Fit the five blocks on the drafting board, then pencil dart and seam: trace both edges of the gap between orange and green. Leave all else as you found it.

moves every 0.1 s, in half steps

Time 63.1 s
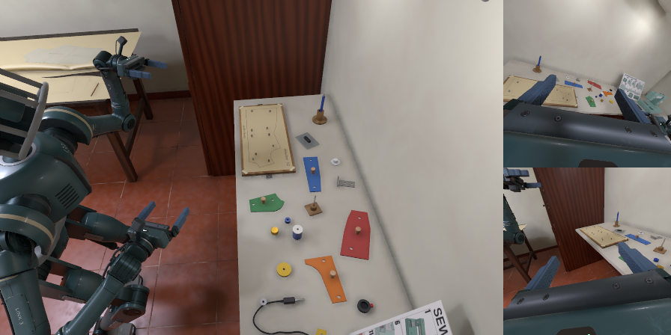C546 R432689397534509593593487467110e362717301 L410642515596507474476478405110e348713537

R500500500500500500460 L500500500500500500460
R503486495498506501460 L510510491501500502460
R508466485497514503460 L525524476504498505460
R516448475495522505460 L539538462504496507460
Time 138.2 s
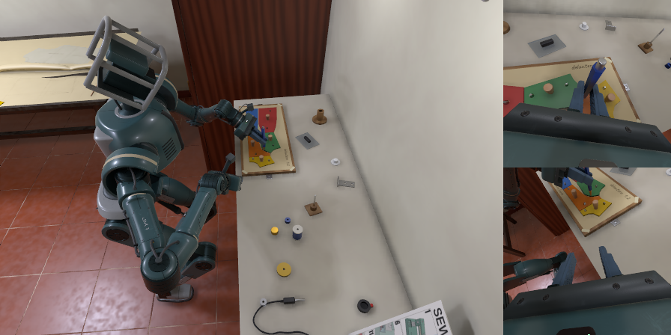C546 R476716449524567571595500468044e439675339 L505723504575560473465501406012e423732565

L487504514
L490504515
L490504515
L490504517
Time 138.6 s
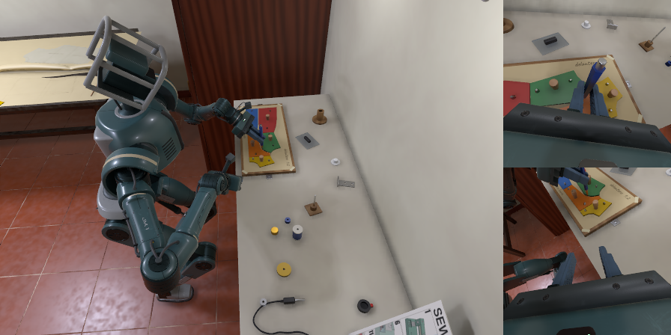C546 R476716449524567571595500468044e439675339 L503723507575560473465501406012e420732567

L493504519
L493504519
L493504519
L495504520
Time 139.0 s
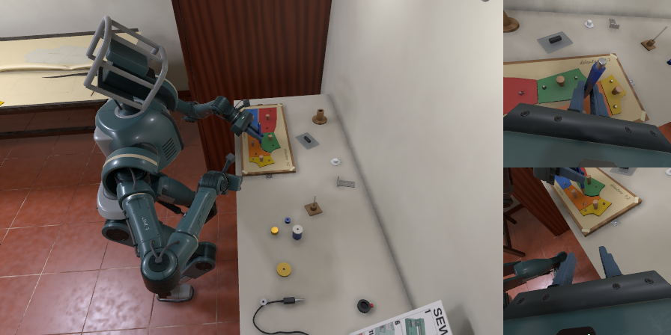C546 R476716449524567571595500468044e439675339 L501723511575560473465501406012e416730570

L496504522
L494504524
L496504528
L496504528
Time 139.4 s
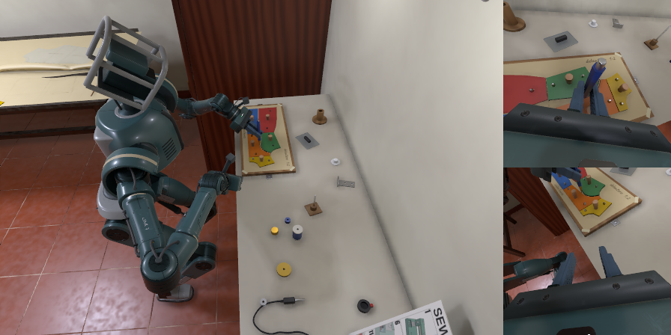C546 R476716449524567571595500468044e439675339 L500723516575560473465501406012e413728574

L496504528
L496504530
L496504530
L496504530
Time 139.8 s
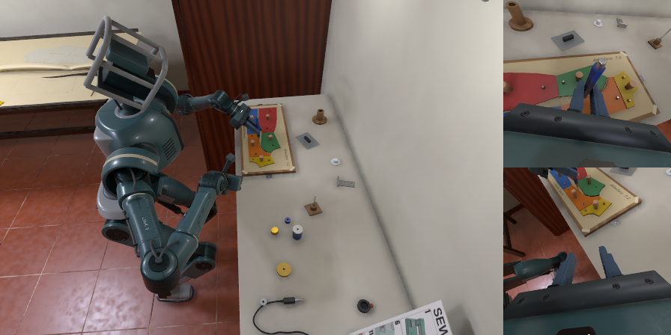C546 R476716449524567571595500468044e439675339 L500722521575560473465500406012e408725578

L496504528
L496504530
L496506530
L494506529
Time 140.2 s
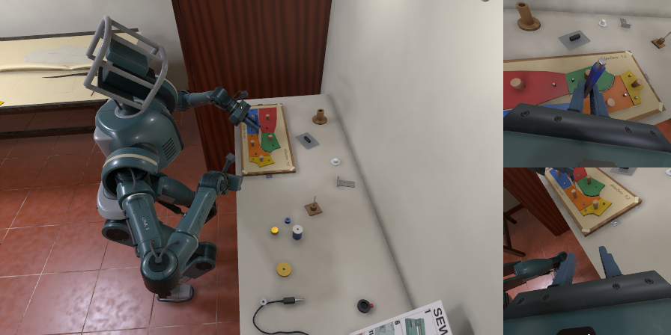C546 R476716449524567571595500468044e439675339 L499722526575560472465500406012e403722582

L496506528
L496506528
L497506526
L497506519
